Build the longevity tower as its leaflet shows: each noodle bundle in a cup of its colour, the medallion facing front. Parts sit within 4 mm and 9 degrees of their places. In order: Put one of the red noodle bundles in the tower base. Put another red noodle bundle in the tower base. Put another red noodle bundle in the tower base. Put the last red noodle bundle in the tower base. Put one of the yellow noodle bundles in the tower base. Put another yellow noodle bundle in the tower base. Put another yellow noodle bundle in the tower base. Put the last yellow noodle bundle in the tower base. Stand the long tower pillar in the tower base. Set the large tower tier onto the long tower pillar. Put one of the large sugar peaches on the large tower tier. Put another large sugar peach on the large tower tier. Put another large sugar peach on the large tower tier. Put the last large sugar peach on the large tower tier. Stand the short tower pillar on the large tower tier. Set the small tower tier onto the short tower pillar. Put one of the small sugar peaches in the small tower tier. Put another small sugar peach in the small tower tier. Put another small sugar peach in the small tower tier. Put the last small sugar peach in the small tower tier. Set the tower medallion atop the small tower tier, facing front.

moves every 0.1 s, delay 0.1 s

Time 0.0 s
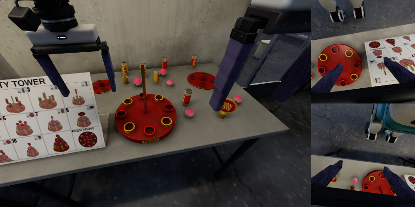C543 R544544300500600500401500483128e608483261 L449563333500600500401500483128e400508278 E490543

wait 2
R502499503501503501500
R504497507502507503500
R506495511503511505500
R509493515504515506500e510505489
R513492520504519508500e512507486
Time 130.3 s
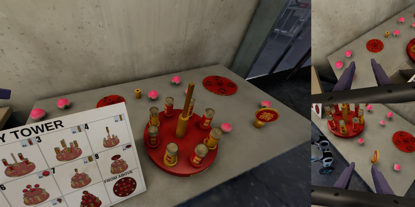C544 R632569313451582529550500586052e636535228 L400553318512572568598500482050e362542214 E500544

L499501501 B511501548
L499501500 B511501549
B509500540
B506500523
hold
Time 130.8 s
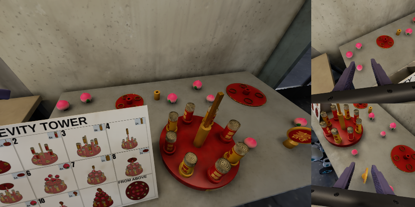C544 R632569313451582528550500586052e636535228 L400553318512572568598500482050e362542214 E500544

R501500499 L501499501
hold
L500500500
hold
hold
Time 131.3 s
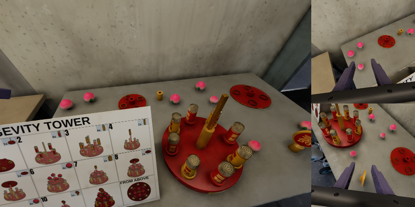C544 R632569313451582529550500586052e636535228 L400553318512572568598500482050e362542214 E500544

hold
R500490503500501500500
R500483509500503500500
R501495526501509501500
R502512543501515502500
R503521551501517502500
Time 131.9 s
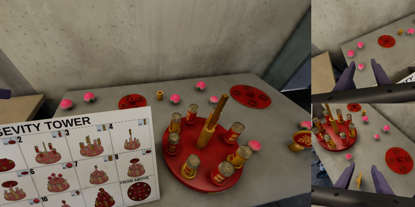C544 R633567321453581534559500581052e636537233 L400553318512572568598500482050e362542214 E500544

R503523551502518502509
R503523550503519502500
R503523550503519501500
R504524550502518501500
R504524550503518501500
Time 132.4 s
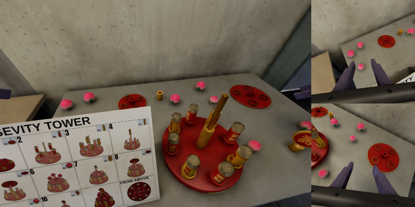C544 R634579349464578551582501557061e634544245 L400553318512572568598500482050e362542214 E500544

R504524549503519500500
R505524548503519500500
R505524549503519500500
R505524549503518500500
R505524548503518500500
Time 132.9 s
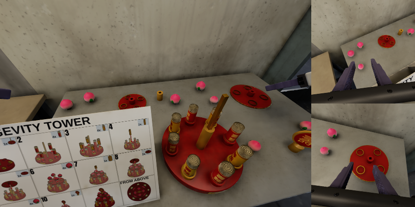C544 R637593376483576563597501525061e628552260 L400553318512572568598500482050e362542214 E500544

R505525546503519500500
R505523541503517499500
R504521533503513499500
R503519520502509499500
R503516510501506499500
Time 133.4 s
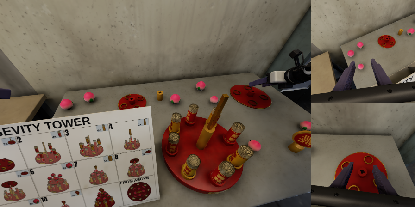C544 R639606398501573569600501497061e615557279 L400553318512572568598500482050e362542214 E500544

R503509504501503499500
hold
R500500500
hold
R500502500
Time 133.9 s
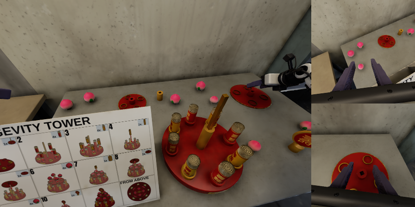C544 R639609399504572569600500493061e613558281 L400553318512572568598500482050e362542214 E500544

R501512500
R501522499
R500523499
R500518500500500499460
R500511500500500499460
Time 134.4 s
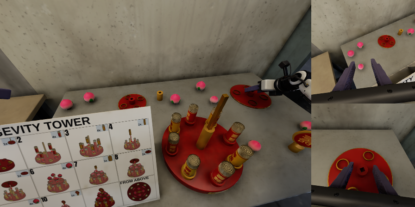C544 R640617399504572569600500494061e611561282 L400553318512572568598500482050e362542214 E500544

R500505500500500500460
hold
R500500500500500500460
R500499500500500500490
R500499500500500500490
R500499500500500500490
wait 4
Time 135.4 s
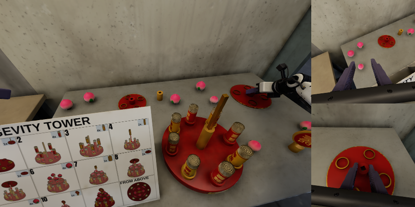C544 R640619399505572569600500494033e610562283 L400553318512572568598500482050e362542214 E500544

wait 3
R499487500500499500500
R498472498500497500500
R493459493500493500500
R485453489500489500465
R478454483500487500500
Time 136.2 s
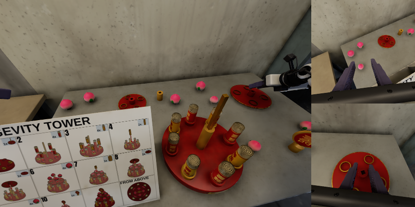C544 R637606397500572569600499501029e614558280 L400553318512572568598500482050e362542214 E500544

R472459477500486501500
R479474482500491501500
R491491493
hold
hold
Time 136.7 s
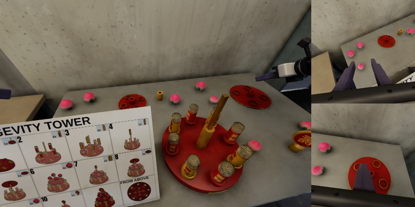C544 R628591390490572569599499516000e623554270 L400553318512572568598500482050e362542214 E500544

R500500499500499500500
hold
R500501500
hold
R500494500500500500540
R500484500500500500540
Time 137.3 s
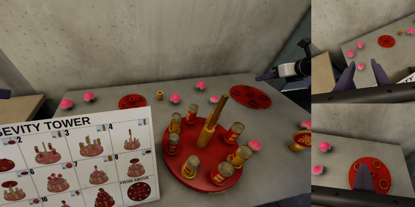C544 R628591390489572569599500517000e622554271 L400553318512572568598500482050e362542214 E500544

R506488505500502500540
R517506514500506500540
R522524518500509500540
R521533517500510500531
R516535512500510500500
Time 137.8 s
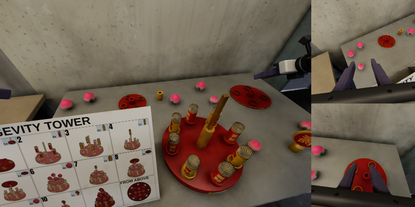C544 R634592395494572569600500509048e619553276 L400553318512572568598500482050e362542214 E500544

R510533506500509500500
R506527503500506499500
R503520501500503499500
R501512500500502500500
R500505500
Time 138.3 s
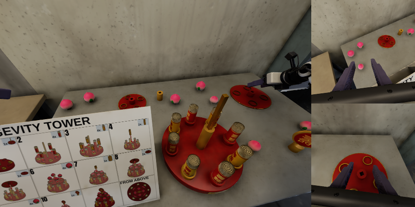C544 R639608398503572569600500496061e614558280 L400553318512572568598500482050e362542214 E500544

hold
R500500500
hold
R501506500
R501517500501500500500
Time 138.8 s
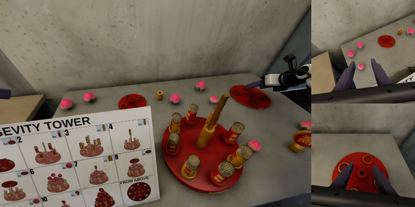C544 R639609398503572569600500495061e613558280 L400553318512572568598500482050e362542214 E500544

R500523500
R500521500
R500514500500500499460
R500507500500500499460
R500503500500500500460
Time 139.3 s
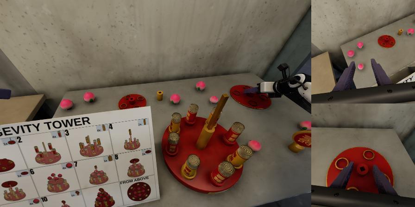C544 R639619398504572570600499495059e611562281 L400553318512572568598500482050e362542214 E500544

R500501500500500500460
R500500500500500500490
R500500500500500500490
R500500500500500500490
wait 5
R499487499500499500500
R498473498500497500500
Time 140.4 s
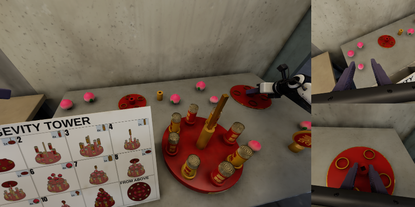C544 R639619398503572570600500495033e611562281 L400553318512572568598500482050e362542214 E500544

R492459494500493500500
R485451489500489500500
R479452483500487500500
R473456479500487501500
R468461475500487501500
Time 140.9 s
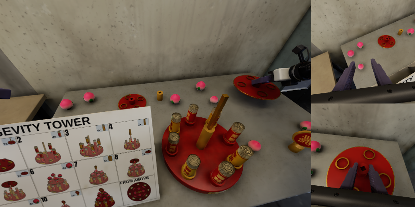C544 R631596392492572569599499512033e619556274 L400553318512572568598500482050e362542214 E500544

R465463472500487501500
R464466470500487501500
R463469469500487501500
R462470469500487501500
R462471469500487500500
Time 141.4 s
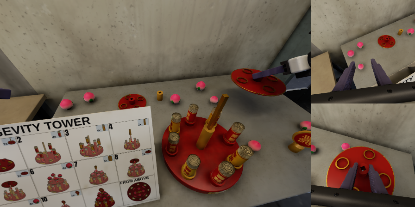C544 R612577377476572565594499535033e628551261 L400553318512572568598500482050e362542214 E500544

R462471468500487500500
R461470468500486501500
R461470468500486501500
R462471468500487501500
R462471468500487501500
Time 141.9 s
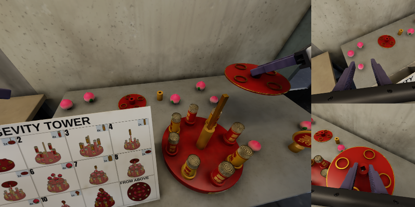C544 R591561359461572558582499557033e632546254 L400553318512572568598500482050e362542214 E500544

R463470467500487500500
R463470467500487500500
R462470468500487501500
R462471468499487501500
R462471467500487501500
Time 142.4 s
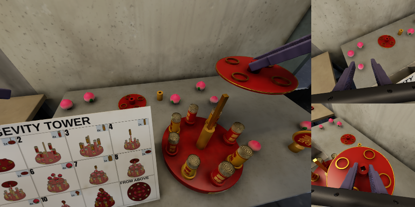C544 R570546341448572546566499575033e631543255 L400553318512572568598500482050e362542214 E500544

R462472466500487501500
R461475466500487500500
R460481465500487500500
R461490465500488501500
R469506472500489501500
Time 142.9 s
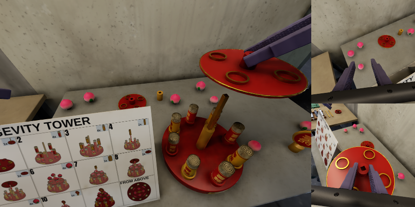C544 R549533322439572533546499589033e628540264 L400553318512572568598500482050e362542214 E500544

R480520481500490501500
R490524490499493501500
R497520496
R499511499500499500500
hold
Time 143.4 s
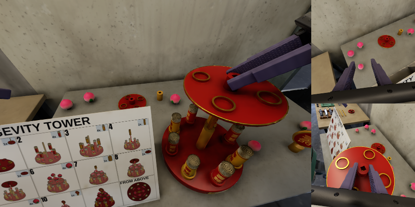C544 R540543315434571524535500594033e628543263 L400553318512572568598500482050e362542214 E500544

hold
R501504502e502498496
R500509502
R500510501
R501510500
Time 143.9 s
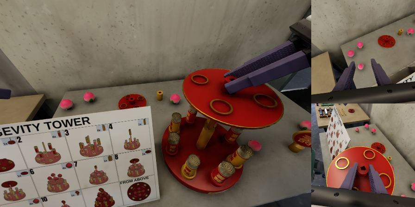C544 R540546315434571524535500594033e629543261 L400553318512572568598500482050e362542214 E500544

R500508500
R500507500
hold
hold
hold
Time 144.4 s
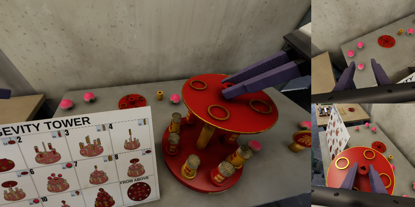C544 R541549315434571524535500594033e630545258 L400553318512572568598500482050e362542214 E500544

R500508500
R500518500
R500526500
R501531500
R501534500
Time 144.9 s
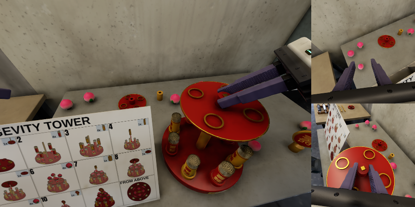C544 R540558315434571525535500594033e632546254 L400553318512572568598500482050e362542214 E500544

R500534500
R500534500
R501533501
R501527501
R501519500
